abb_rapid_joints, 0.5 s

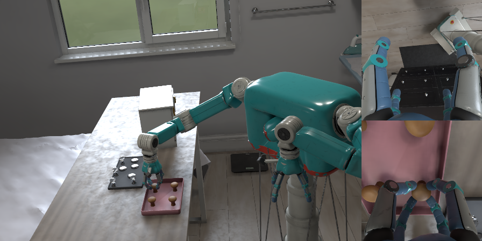R joints 42 49 -30 84 59 -99 112, 525 -385 38, 0 -1 -100, 9 -100 1, 28, tips 0 -21 122, 20 0 122, 0 20 122, -21 0 122. L joints 67 68 -40 127 -79 108 -16, 375 253 249, 0 2 -100, 0 -100 -2, 126, tips 0 73 123, 73 0 123, 0 -73 123, -73 0 123. Torso joints 490. Base. Camera 1284 1073 1065, -49 -77 -41, -81 58 -11
T_ROB_R: MoveAbsJ [41.7,48.8,-30.1,84.2,59.4,-99.4,111.5], vmax, fine, tool0;
T_ROB_R: g_MoveTo 27.6;
T_ROB_R: Set_thumb [0.0,-20.9,122.2];
T_ROB_R: Set_index [20.0,0.0,121.9];
T_ROB_R: Set_middle [0.0,20.0,122.2];
T_ROB_R: Set_ring [-21.2,0.0,122.0];
T_ROB_L: MoveAbsJ [66.8,67.6,-40.0,126.6,-79.3,107.6,-16.3], vmax, fine, tool0;
T_ROB_L: g_MoveTo 126.1;
T_ROB_L: Set_thumb [0.0,72.7,123.1];
T_ROB_L: Set_index [72.8,0.0,123.1];
T_ROB_L: Set_middle [0.0,-72.8,123.1];
T_ROB_L: Set_ring [-72.8,0.0,123.1];
Set_torso [489.9];
Set_base [0.0,0.0,0.0];

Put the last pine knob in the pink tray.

T_ROB_R: g_MoveTo 35.0;
T_ROB_R: Set_thumb [0.0,-25.4,122.5];
T_ROB_R: Set_index [24.6,0.0,122.3];
T_ROB_R: Set_middle [0.0,24.7,122.8];
T_ROB_R: Set_ring [-25.8,0.0,122.4];
